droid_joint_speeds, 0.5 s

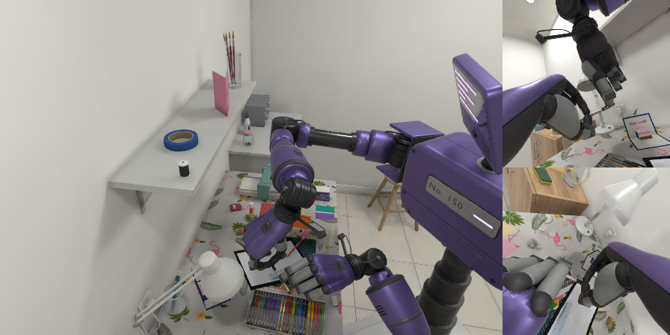R joints 100 36 -89 112 70 -94 70, 710 -211 210, -22 -18 -96, 97 0 -23, 0, tips 28 68 196, 32 92 197, 12 78 113, -18 74 101, -38 72 91. L joints 35 3 -72 113 -58 -84 85, 697 -128 195, 83 -22 -52, -56 -27 -78, 0, tips 30 -67 196, 33 -92 198, 11 -78 111, -18 -75 99, -38 -73 90. Torso joints 394. Camera 1043 527 1149, -28 -79 -54, -94 34 -1

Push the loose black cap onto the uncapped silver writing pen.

[0.00, -0.02, 0.00, 0.00, 0.00, -0.01, 0.02, 1.00, 0.001, 0.003, -0.002, 0.000, 0.000, 0.000, 0.000, 0.001, -0.002, 0.000, 0.001, -0.003, 0.000, 0.000, -0.002, 0.00, 0.00, 0.00, 0.00, 0.00, 0.00, 0.00, 1.00, 0.000, 0.000, 0.000, 0.000, 0.000, 0.000, 0.000, 0.000, 0.000, 0.000, 0.000, 0.000, 0.000, 0.000, 0.000, 0.000]
